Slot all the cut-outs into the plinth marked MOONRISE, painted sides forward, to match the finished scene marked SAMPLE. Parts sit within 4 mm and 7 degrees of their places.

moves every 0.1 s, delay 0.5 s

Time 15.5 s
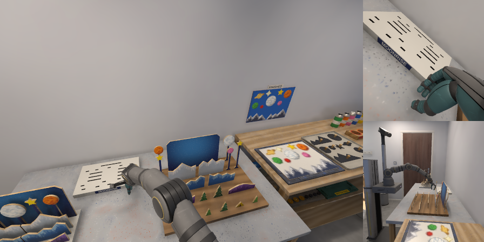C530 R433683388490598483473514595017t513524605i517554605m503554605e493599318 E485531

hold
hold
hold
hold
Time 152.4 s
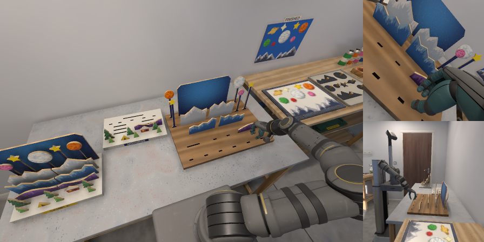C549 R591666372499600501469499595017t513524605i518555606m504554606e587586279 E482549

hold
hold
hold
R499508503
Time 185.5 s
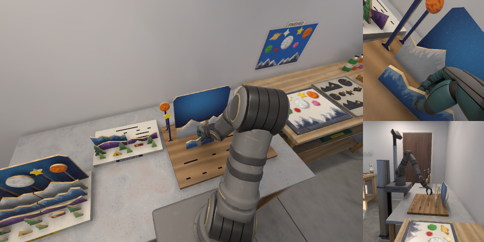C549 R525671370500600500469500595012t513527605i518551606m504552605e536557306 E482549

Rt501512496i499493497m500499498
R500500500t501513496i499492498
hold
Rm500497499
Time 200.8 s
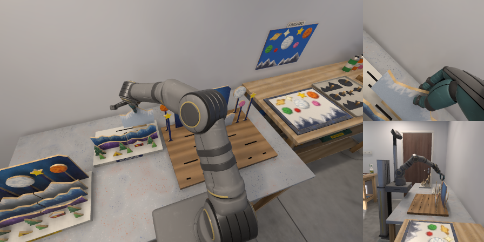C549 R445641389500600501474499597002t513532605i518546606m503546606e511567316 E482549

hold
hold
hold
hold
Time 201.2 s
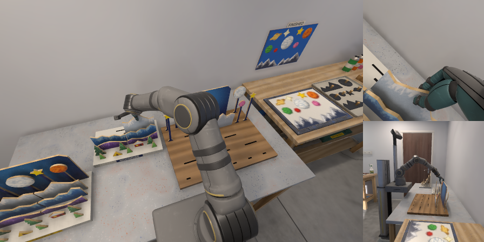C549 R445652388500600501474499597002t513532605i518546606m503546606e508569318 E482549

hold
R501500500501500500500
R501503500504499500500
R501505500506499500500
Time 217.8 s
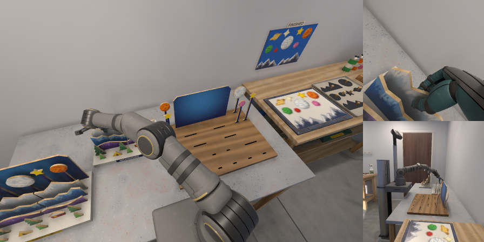C549 R406661378502600502469499595014t513525605i518552605m504552606e482594316 E482549

R501479500
R503472501
R506473502e508487502
R517476505e517480506
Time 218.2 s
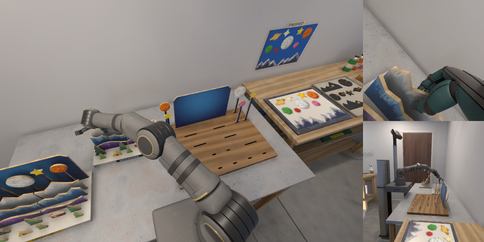C549 R406661378502600502469499595017t513524605i518554606m504554606e482594316 E482549

R531477510
R546476513499500500500
R554476515
R559476515498500500500
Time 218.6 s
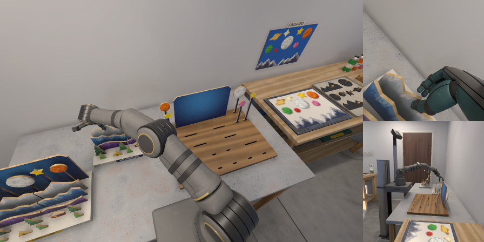C549 R407654378502600502469499595017t513524605i517554605m504554606e483591315 E482549

R561477515
R562478514498500500500
R562480512
R562482511498501499500
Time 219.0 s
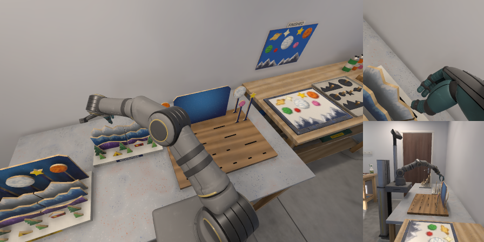C549 R419645382502600501468499595017t513524605i517554605m504554606e492581317 E482549

R563484509498501499500e538481489
R564486508498500500500
R565488507498500500500
R565490506498500500500
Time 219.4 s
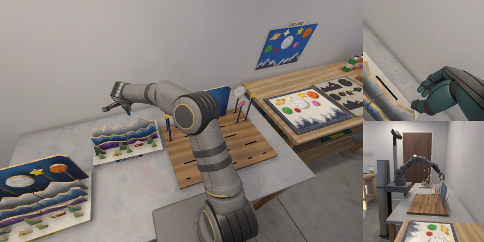C549 R441637387502600500468501595017t513524605i517554605m504554606e508568316 E482549

R564492505497500499500
R564492507497500499500
R565492508
R565491511498500500500e530501493
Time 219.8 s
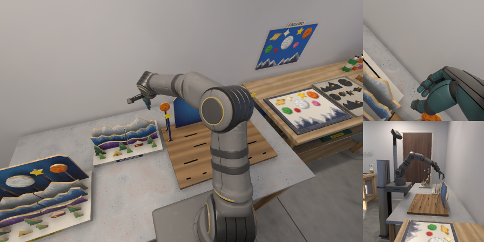C549 R465631390502600498469502595017t513524605i517554605m504554606e522560312 E482549

R564491513498500500500e531505497
R564492515497500500500
R563493517
R563496518
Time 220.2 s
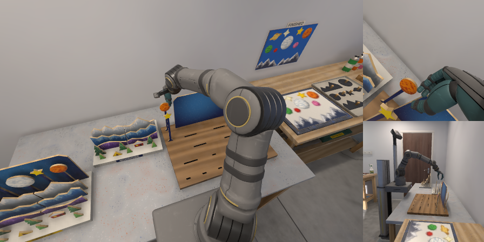C549 R488628392502600495469505595017t513524605i517554605m504554606e533556306 E482549

R563498518499500500500
R563502518
R562506518499501499500
R562511517
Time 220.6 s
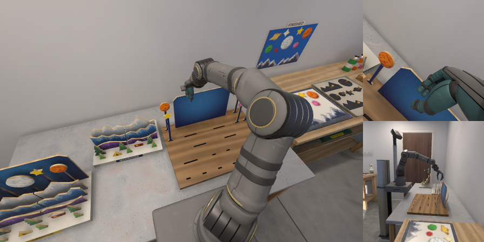C549 R512625396502600492469508595017t513524605i517554605m504554606e544557304 E482549

R562514516e524528513
R561517514500500500500
R560520514
R557522513
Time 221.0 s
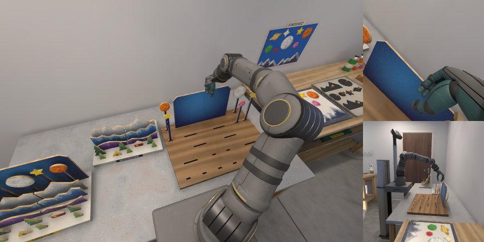C549 R536625403502600491468509594017t513524605i517554605m504554606e554563306 E482549

R554522512
R541521509
R526518505
R512511503
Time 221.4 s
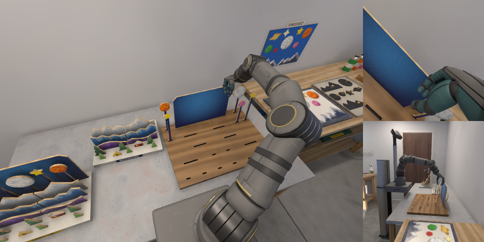C549 R559630408502600490469510595017t513524605i517554605m504554606e563573311 E482549

hold
hold
hold
hold
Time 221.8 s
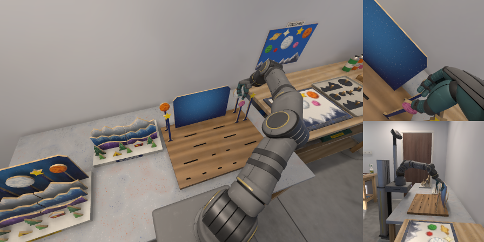C549 R577638412502600490469510595017t513524605i517554605m504554606e567586317 E482549

hold
R499500500
R498500500
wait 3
R500506499
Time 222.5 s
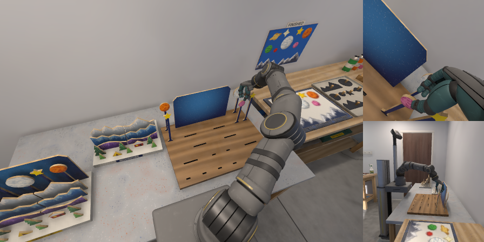C549 R579640413502600491469510595017t513524605i517554605m504554606e567589318 E482549

R500512498
R500516498
R500515498
R500510499
hold
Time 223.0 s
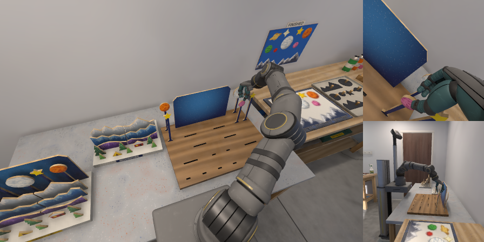C549 R579640413502600491469510595017t513524605i517554605m504554606e567588318 E482549

hold
Rt500505499i500497500m500496499
Rt500507500i500494500m500494500
Rm500494500
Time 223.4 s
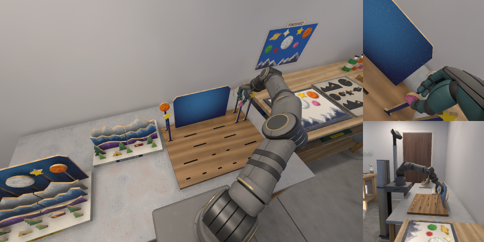C549 R579646412502600491469510595017t513524605i517554605m504554606e568589317 E482549

Rt500505500i500494500m500495500
Rt500506500i500494500m500494500
Rt500504499i500494499m500494499
Rt500505498i500497499m500499499
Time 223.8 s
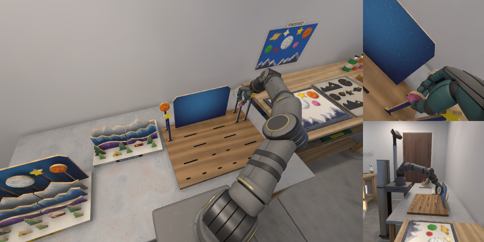C549 R579647412502600491469510595016t513525605i517553606m504554606e569589317 E482549

Rt501510496i500495498m500498498
Rt501515494i500493496m500497497
hold
Ri499492496
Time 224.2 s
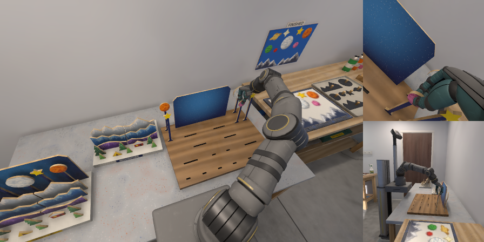C549 R579647412502600491469510595004t513531605i517547606m504547606e569589317 E482549

hold
hold
hold
R500498500
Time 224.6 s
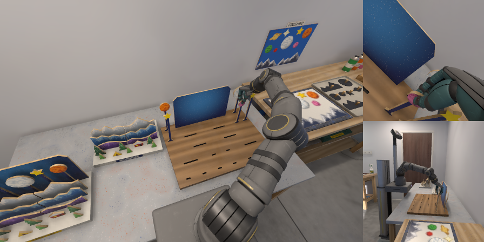C549 R579647412502600491469510595002t513532605i518546606m504546605e569589317 E482549

R500491500
R499484500
R493480499
R485479497501500500500
R471475494502501500500
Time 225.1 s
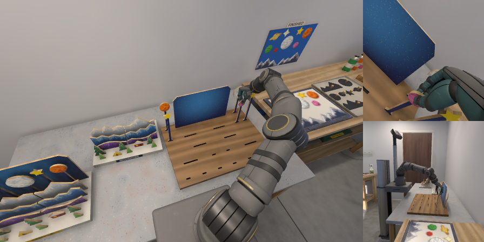C549 R579647412502600491469510595001t513533604i518546605m504547605e569589317 E482549

R460470492
R451465491502502501500e490466481
R448463490503502501500e487467481
R447462490504502502500e483467481
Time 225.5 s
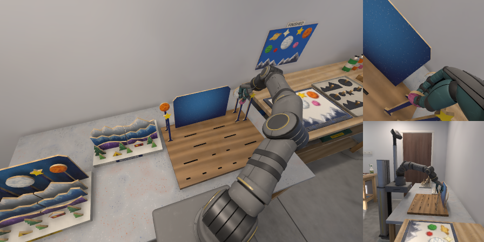C549 R578642412502600491469510595001t513533604i518546605m504547605e568588317 E482549

R447461490504502502500e478468482
R448460491504502502500e476472484
R448460491503502501500e475475485
R449459490502501501500
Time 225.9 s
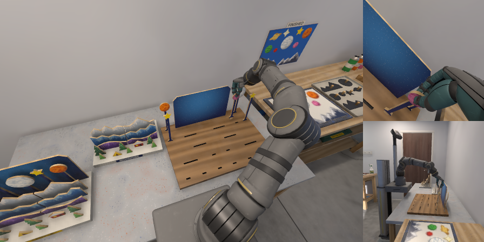C549 R565632409502600493471507595001t513533604i518546605m504547605e565576311 E482549

R449459489
R450459488
R449460488
R448460490
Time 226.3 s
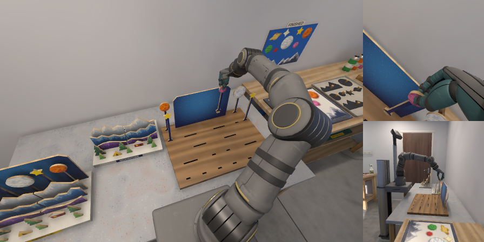C549 R546617406500600498473502596001t513533604i518546605m504547605e558564304 E482549

R447462492
R445466495
R443471499
R440482506
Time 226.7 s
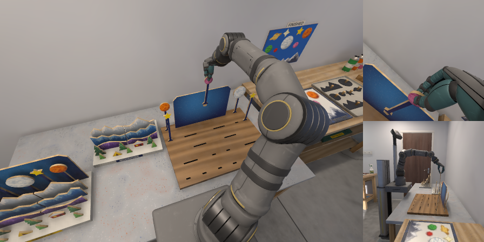C549 R526602402500600500474500597001t513533604i518546605m504547605e548556300 E482549

R438494512
R439509517
R441520517
R445531513
